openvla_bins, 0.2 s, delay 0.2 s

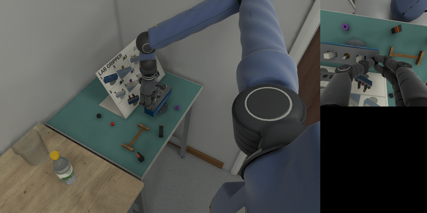R -52 -18 1261, 0 65 76, -44 68 -58, 0, tips 0 -10 174, 15 12 177, -15 13 177. Base. Camera 1071, 0 -65 -76

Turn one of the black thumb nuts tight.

129 129 127 129 176 184 0 128 128 128 128 128 128 128 128 128 128 128 128
